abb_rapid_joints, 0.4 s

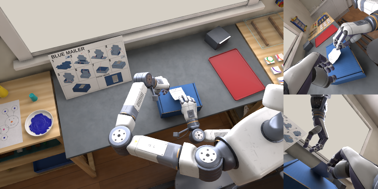R joints 2 -1 -65 93 83 79 -94, 444 45 135, 85 -24 -47, 46 -8 88, 0, tips 15 43 123, 20 53 126, 4 53 125, -11 45 120, -28 49 109. L joints 68 44 -81 91 105 -61 -57, 520 127 150, 0 0 -100, 7 100 0, 14, tips 15 -32 125, 21 -61 126, 4 -62 125, -12 -62 122, -28 -65 109. Torso joints 753. Base. Camera 20 509 1349, 40 -21 -89, -47 -88 0
T_ROB_R: MoveAbsJ [1.9,-0.6,-64.7,92.5,83.1,78.6,-94.5], vmax, fine, tool0;
T_ROB_R: g_MoveTo 0.0;
T_ROB_R: Set_thumb [15.3,43.4,123.3];
T_ROB_R: Set_index [19.9,52.6,125.8];
T_ROB_R: Set_middle [4.0,53.2,125.0];
T_ROB_R: Set_ring [-11.4,44.9,120.1];
T_ROB_R: Set_little [-27.7,48.9,109.3];
T_ROB_L: MoveAbsJ [68.4,44.2,-80.8,91.5,104.7,-61.1,-56.9], vmax, fine, tool0;
T_ROB_L: g_MoveTo 14.2;
T_ROB_L: Set_thumb [15.2,-32.2,124.7];
T_ROB_L: Set_index [21.0,-61.2,125.7];
T_ROB_L: Set_middle [4.1,-61.7,125.2];
T_ROB_L: Set_ring [-12.4,-61.9,121.5];
T_ROB_L: Set_little [-27.5,-64.6,109.2];
Set_torso [752.6];
Set_base [0.0,0.0,0.0];

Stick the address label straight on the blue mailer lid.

T_ROB_R: MoveAbsJ [1.6,-0.6,-66.5,87.6,82.1,81.1,-89.7], vmax, fine, tool0;
T_ROB_R: Set_thumb [19.3,64.5,113.4];
T_ROB_R: Set_index [19.5,34.1,117.2];
T_ROB_R: Set_middle [4.7,44.8,120.3];
T_ROB_R: Set_ring [-11.5,44.1,119.4];
T_ROB_R: Set_little [-27.7,48.8,109.3];
T_ROB_L: MoveAbsJ [65.8,37.8,-84.5,95.5,95.8,-54.1,-46.2], vmax, fine, tool0;
T_ROB_L: g_MoveTo 14.7;
T_ROB_L: Set_thumb [15.4,-31.9,124.7];
T_ROB_L: Set_index [21.0,-61.4,125.7];
T_ROB_L: Set_middle [4.1,-61.3,125.4];
T_ROB_L: Set_ring [-12.4,-61.9,121.6];
T_ROB_L: Set_little [-27.6,-64.4,109.2];
